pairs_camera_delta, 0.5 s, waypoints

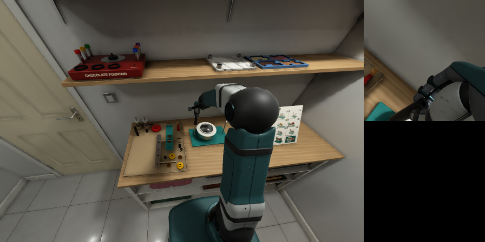R 103 -43 832, 1 70 71, -8 -71 70, 9, tips 16 34 124, 24 59 126, 6 57 125. Base. Head -7 44. Camera 800, 0 -72 -69

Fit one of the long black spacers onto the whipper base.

position x=+0 y=+9 z=+9 rotation rx=+0.1 ry=+0.1 rz=+0.4 grip=-9 thumb thumb_x=+2 thumb_y=+18 thumb_z=-6 index index_x=-3 index_y=-15 index_z=-6 middle middle_x=+0 middle_y=-6 middle_z=-3 | base forward=+0 left=+0 turn_left=+0.1
